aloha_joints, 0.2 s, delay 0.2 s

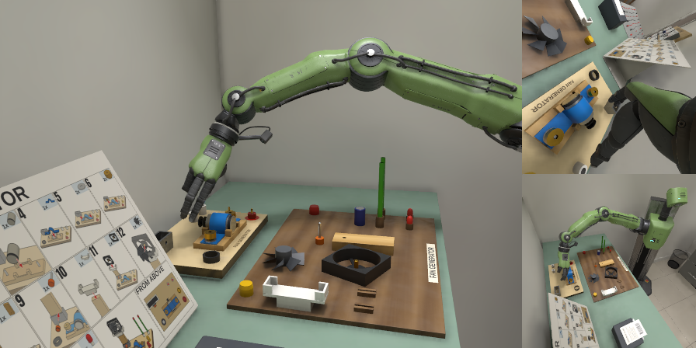R joints -51 129 51 41 81, 591 -595 101, 19 -43 -89, 77 62 -14, 96, tips 15 -13 123, 24 106 124, 6 106 125, -10 40 66. Torso joints 563. Base. Camera 1062 276 428, -57 -78 -27, -80 60 -3
[-0.881, 2.260, 0.893, 0.722, 1.408, 1.00, 0.015, -0.013, 0.123, 0.024, 0.106, 0.124, 0.006, 0.106, 0.125, -0.010, 0.040, 0.066, 0.563, 0.000, 0.000, 0.000]

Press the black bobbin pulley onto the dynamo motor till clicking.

[-0.881, 2.259, 0.891, 0.723, 1.407, 1.00, 0.015, -0.013, 0.123, 0.023, 0.106, 0.125, 0.006, 0.107, 0.125, -0.010, 0.040, 0.066, 0.611, 0.000, 0.000, 0.000]
